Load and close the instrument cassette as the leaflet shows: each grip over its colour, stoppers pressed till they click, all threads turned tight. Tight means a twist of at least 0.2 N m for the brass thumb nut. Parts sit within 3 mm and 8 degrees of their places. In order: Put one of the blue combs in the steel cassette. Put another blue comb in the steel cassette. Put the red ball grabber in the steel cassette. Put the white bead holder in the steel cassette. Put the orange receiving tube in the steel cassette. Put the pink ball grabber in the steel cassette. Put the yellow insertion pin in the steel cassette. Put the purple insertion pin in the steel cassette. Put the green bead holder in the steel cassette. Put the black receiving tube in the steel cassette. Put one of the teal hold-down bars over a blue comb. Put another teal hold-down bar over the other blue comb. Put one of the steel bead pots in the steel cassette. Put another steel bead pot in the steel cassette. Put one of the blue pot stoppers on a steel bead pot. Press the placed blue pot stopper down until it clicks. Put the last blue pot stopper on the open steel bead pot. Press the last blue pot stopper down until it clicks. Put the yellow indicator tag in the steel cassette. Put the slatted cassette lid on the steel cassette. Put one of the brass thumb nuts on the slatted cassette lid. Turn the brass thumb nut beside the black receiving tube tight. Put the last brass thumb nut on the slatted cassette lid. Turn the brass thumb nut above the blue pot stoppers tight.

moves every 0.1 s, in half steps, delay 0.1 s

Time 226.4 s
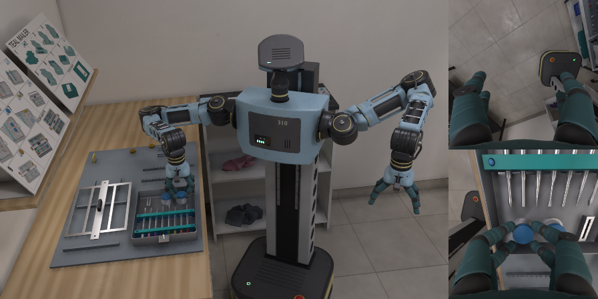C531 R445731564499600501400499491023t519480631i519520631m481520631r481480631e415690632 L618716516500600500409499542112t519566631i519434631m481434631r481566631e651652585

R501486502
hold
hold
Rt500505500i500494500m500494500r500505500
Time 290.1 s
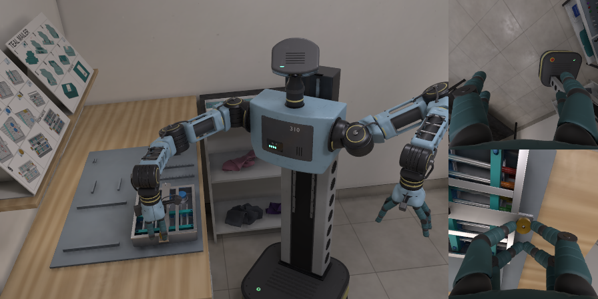C531 R433727505500600500508500400019t518483631i519518631m481506627r481493627e443685580 L618717493500600500415499553112t519566631i519434631m481434631r481566631e659651557

R504500527502660499500
R510498525500660500500
R513498522500658500500t500514495i500478491m500492496r500508496e488512518
R517498517500658500500t500515494i500477489m500490495r500510495e491508516
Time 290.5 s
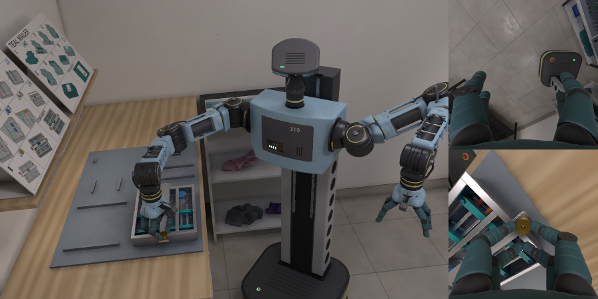C531 R434727508500600500429500430018t519483631i519518631m481506627r481493627e441687583 L618716493500600500415499553112t519566631i519434631m481434631r481566631e659651557

R519498514500660500500t500516494i500476489e494504509
R523498508500660500500
R522498504500660500500
R522498500500660500500
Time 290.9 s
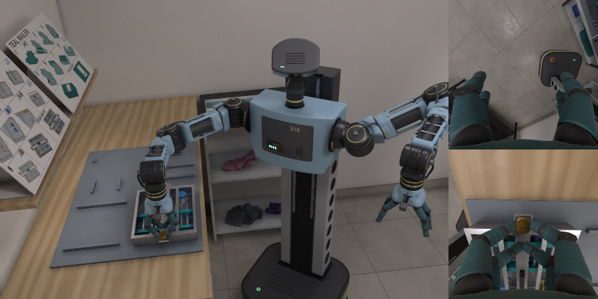C531 R438727509500600500400500510018t518483631i519517631m481505627r481494627e440688584 L618717493500600500415499553112t519566631i519434631m481434631r481566631e659651557

R521498495500660500500
R518498490500654500500e513508484
R514498488500644500500e514502481
R510498490500614500500e511500485
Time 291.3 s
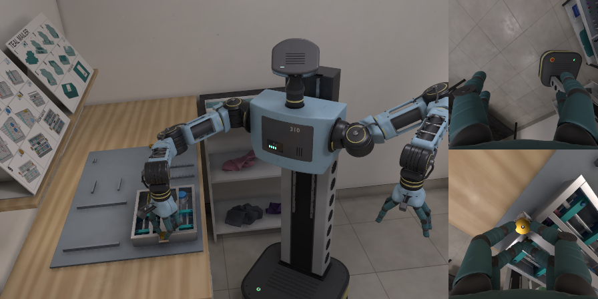C531 R441727508500600500441500581018t518482631i519517631m481505627r481494627e442690582 L618716493500600500415499553112t519566631i519434631m481434631r481566631e659651557

R507498495500572500500e507500493
Rt500515494i500478490m500491495
hold
R501498504500504500500
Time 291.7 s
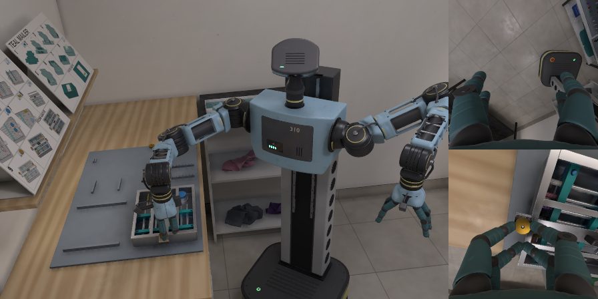C531 R441727506500600500469500595018t518482631i519517631m481505627r481494627e442689581 L617717493500600501415499553112t519566631i519434631m481434631r481566631e659651557

hold
hold
R499498506500490500500t500512496i500482493m500493497r500507497
R498498508500474500500t500504499i500494498m500498499r500502499
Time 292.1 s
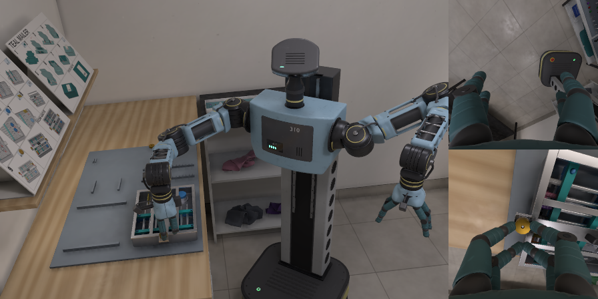C531 R441727506500600500469500595018t518482631i519517631m481505627r481494627e443689581 L618717493500600500415499553112t519566631i519434631m481434631r481566631e659651557

R495496513500432500500t500499500i500501500m500501500r500499500
R490496517500390500500t500497500i500503500m500503500r500497500
R484496519499358498500t500496500i500505500m500505500r500495500
R481496518499344498500t500496499i500506500m500511502r500490502e489490515
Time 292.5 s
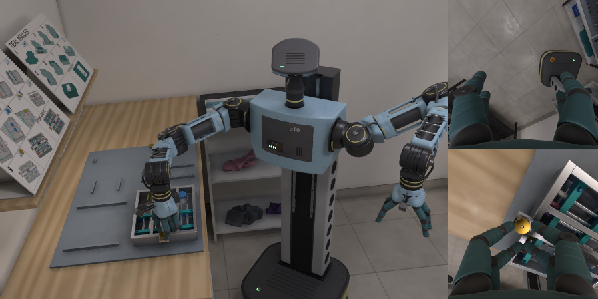C531 R440727508500600500436500577024t518479631i519519631m481507627r481491627e442689582 L618716493500600500415499553112t519566631i519434631m481434631r481566631e659651557

R478496513499340498500t500497499i500503500m500512503r500489503e491484511
R476496507498338501500t500499500m500511503r500490503
R477498502498338501500t500501500m500507502r500493502
R476498497500338500500m500504501
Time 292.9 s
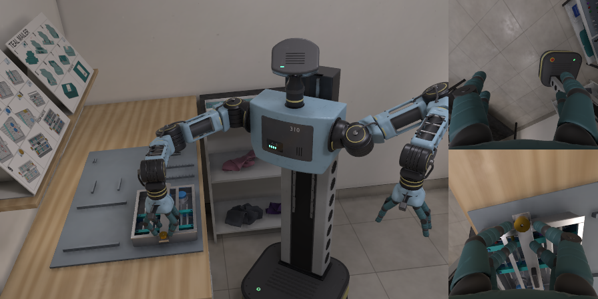C531 R437726510500600500401500489031t518476631i519523631m481520630r481480630e440687585 L617716493500600500415499553112t519566631i519434631m481434631r481566631e659651557

R479498490500338500500t500501500m500503501
R481500486500336500500
R486500483500336500500e514484478
R489500481500338500500
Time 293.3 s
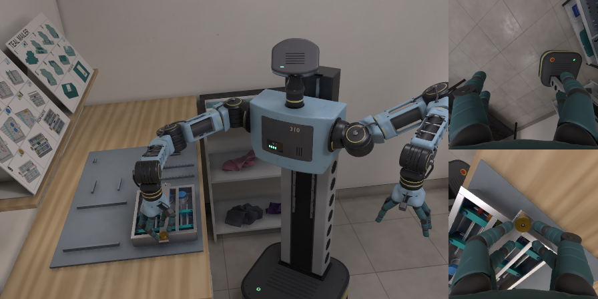C531 R433726507500600500446500416030t518477631i519523631m481523631r481478631e442686582 L618716493500600500415499553112t519566631i519434631m481434631r481566631e659651557

R495498479500338500500
R500498478499338498500
R507498478497336499500
R511498480497336499500
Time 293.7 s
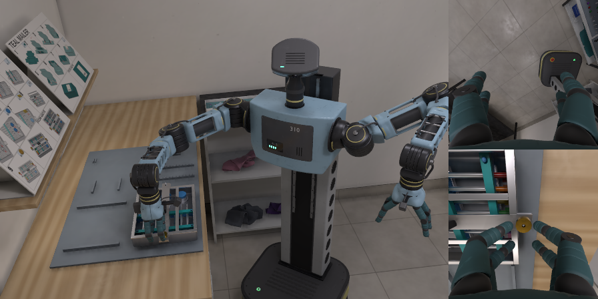C531 R433726504501600501532500405030t518477631i519523631m481523631r481478631e445684578 L618716493500600500415499553112t519566631i519434631m481434631r481566631e659651557

R516498484498336501500e515490483 Le499500496
R518498487498338501500e511490485
R521500492498338501500e509490489
R525500497500338500500
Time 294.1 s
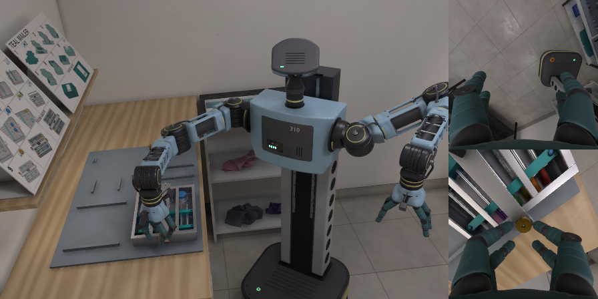C531 R436726501500600500594500466030t518477631i519523631m481523631r481478631e446683576 L618716493500600500415499553112t519566631i519434631m481434631r481566631e659651557

R524500503500338500500
R523498508500338500500r500499500
R522500514500338500500
R518500519500338500500e484502516
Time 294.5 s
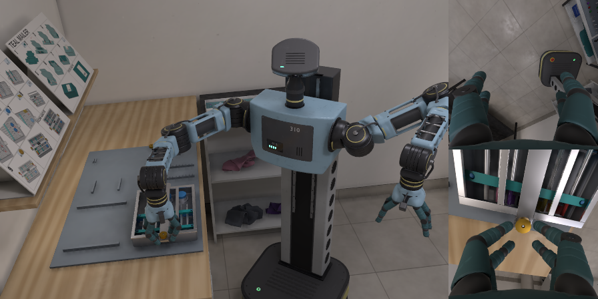C531 R439726501500600500591500542030t518477631i519523631m481523631r481477631e446683576 L618717493500600500415499553112t519566631i519434631m481434631r481566631e659651557

R515502521500346500500e484500519
R510502522499362498500t500504500i500495500m500495500r500504500e484500519
R507502517499400498500e489502515
R502502510499440498500t500504500i500495500m500495500r500504500e492502510
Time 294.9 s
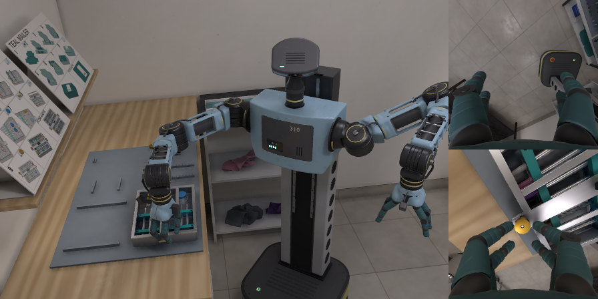C531 R442727504500600500525500597024t518479631i519520631m481520631r481479631e443683580 L618717493500600500415499553112t519566631i519434631m481434631r481566631e659651557

R502500506500472500500t500499500i500495500m500495500r500504500
Rt500499500i500500501r500504500
Rt500504499i500495498m500495498r500504499
Rt500511497i500486495m500487495r500512496
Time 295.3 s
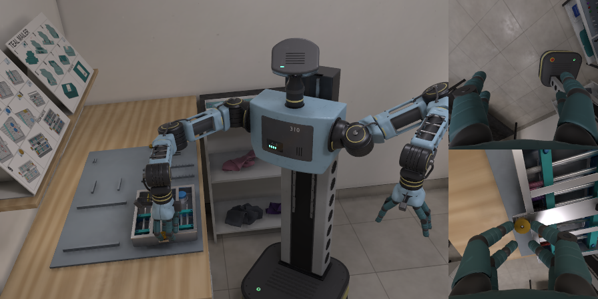C531 R442727505500600500513500599023t518479631i519519631m481515631r481484631e443683581 L618716493500600500415499553112t519566631i519434631m481434631r481566631e659651557

Rt500517494i500478490m500480490r500519491
Rt500516494i500477489m500482491r500518491
R500498500500516500500t500522490i500468482m500480487r500520487
R499498496500544500500t500523489i500466480m500479487r500521487
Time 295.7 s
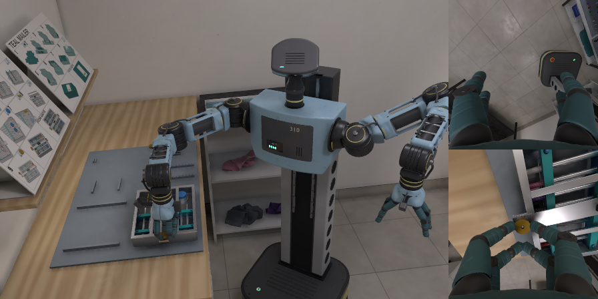C531 R442727505500600500514500599019t519482630i519517631m481505626r481493627e443683581 L617716493500600500415499553112t519566631i519434631m481434631r481566631e659651557

R496498491500580500500t500525489i500464479m500478486r500523486
R494498487500614500500t500524489
R490498485500636500500
R486498487500650500500e514496481
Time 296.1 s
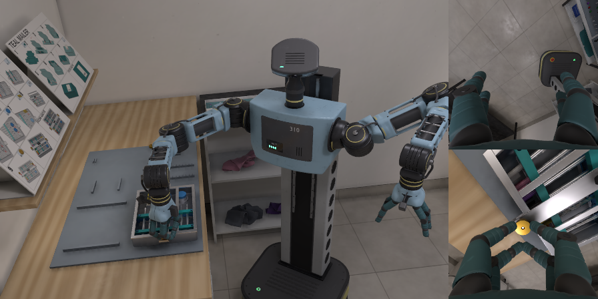C531 R440727503500600500562499578017t519483630i519516630m481504626r481494627e445684578 L617716493500600500415500553112t519566631i519434631m481434631r481566631e659651557

R483498490500654500500e515494483
R480498492499656503500e511494488
R478498496499658503500e508498490
R477498502499658503500e504498495
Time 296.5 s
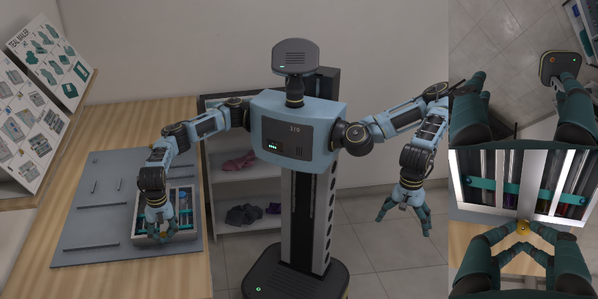C531 R438727501500600501599500516017t519483630i519516631m481504626r481494627e446683577 L618716493500600500415499553112t519566631i519434631m481434631r481566631e659651557

R477498506500658500500
R478498510500658500500
R479498515500658500500
R482498520500658500500
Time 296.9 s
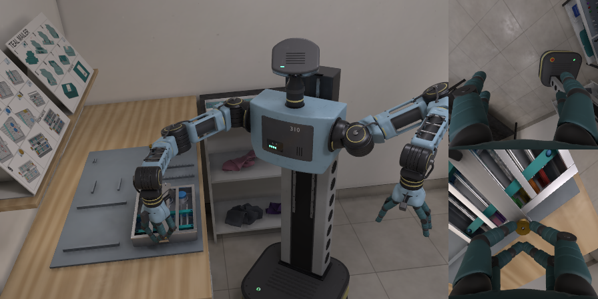C531 R435727502501600500569500428017t519483630i519516630m481504626r481494627e446684577 L618716493500600500415499553112t519566631i519434631m481434631r481566631e659651557

R486498522500658500500e484504519
R490498524500658500500
R494498526500658500500
R499498527500658500500
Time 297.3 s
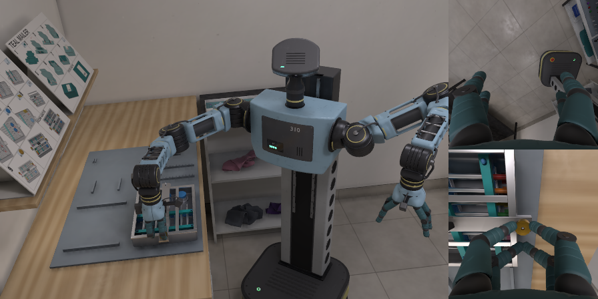C531 R434727505501600500501500400016t519483630i519516630m481504626r481494627e444685579 L618717493500600501415499553112t519566631i519434631m481434631r481566631e659651557

R504498527500658500500
R508498526500658500500e485506517
R513498522502652499500
R514498520502644499500
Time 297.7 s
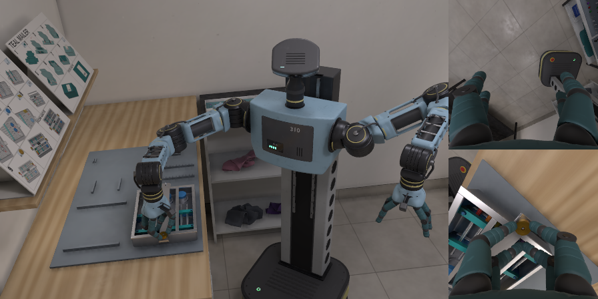C531 R435727508500600499425500434017t519483630i519516631m481504626r481494627e441687583 L618717493500600501415499553112t519566631i519434631m481434631r481566631e659651557

R513498515502614499500
R507498514500572500500
R504498512500536500500
hold
